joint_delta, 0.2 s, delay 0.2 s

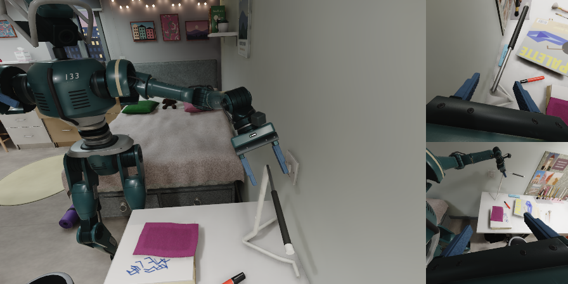R joints 56 29 -16 135 -86 90 -13, 327 -49 525, 17 85 -50, 94 0 33, 110. L joints 35 73 -17 75 -120 67 -16, 522 650 340, 56 27 -78, -1 -94 -34, 72. Torso joints 468. Camera 916 472 655, -88 9 -46, 12 99 -4

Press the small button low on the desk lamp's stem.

R502499498500499500502500 L245696399568775132653500
